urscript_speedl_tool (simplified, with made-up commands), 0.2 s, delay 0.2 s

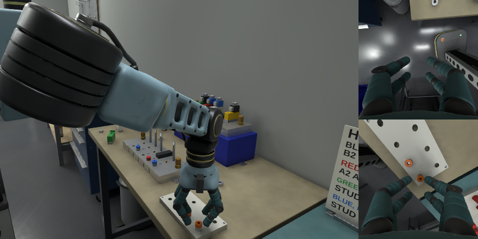R 50 372 468, 0 100 1, 100 0 -6, 24, tips 19 -20 131, 19 20 131, -19 21 131, -19 -20 131. L -550 257 1120, 0 100 0, 46 0 -89, 32, tips 19 24 131, 19 -24 131, -19 -24 131, -19 24 131. Base. Camera 1288, 1 30 95, 100 -2 0

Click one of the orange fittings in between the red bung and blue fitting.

right: speedl(in_tool([0.000, 0.000, 0.000, 0.00, 0.00, 0.00]), a=5)
right: rq_move(199)
right: set_thumb([0.000, 0.000, 0.000])
right: set_index([0.000, 0.000, 0.000])
right: set_middle([0.000, 0.000, 0.000])
right: set_ring([0.000, 0.000, 0.000])
left: speedl(in_tool([0.000, 0.000, 0.000, 0.00, 0.00, 0.00]), a=5)
left: rq_move(182)
left: set_thumb([0.000, 0.000, 0.000])
left: set_index([0.000, 0.000, 0.000])
left: set_middle([0.000, 0.000, 0.000])
left: set_ring([0.000, 0.000, 0.000])
set_base([0.000, 0.000, 0.00])
